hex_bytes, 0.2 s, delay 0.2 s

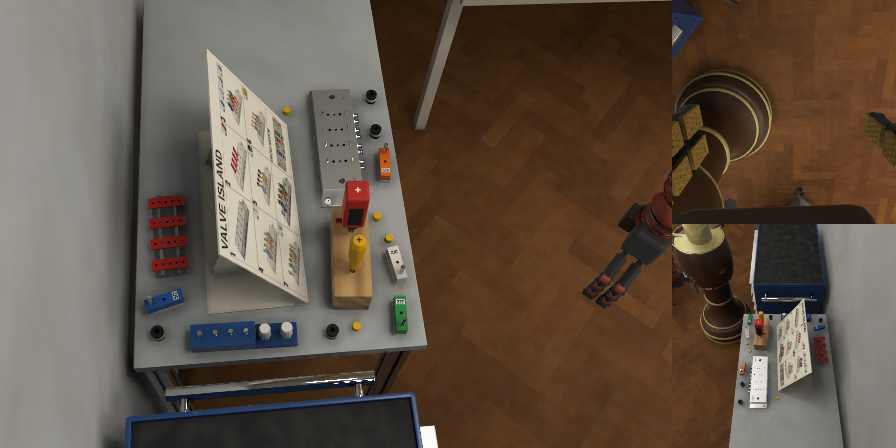R 553 1072 487, 0 100 0, 61 0 79, 132. Base. Camera 1280, 6 89 46, 100 -7 0

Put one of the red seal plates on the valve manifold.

7FF7FB7FE80080080000092158C8B2
